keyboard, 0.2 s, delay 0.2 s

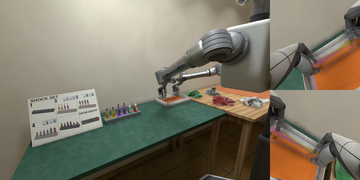R 446 419 1324, 2 97 -24, -43 23 87, 8, tips 16 33 134, 17 68 135, 7 47 80, -11 43 71. L 292 418 1248, 17 97 -16, 43 -22 -87, 8, tips 16 -33 135, 16 -68 136, 7 -47 80, -11 -43 71. Base. Camera 482, -1 25 97, 100 6 0

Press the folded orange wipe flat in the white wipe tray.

R> d3 r1 s10 L> d3 r1 s11 i1
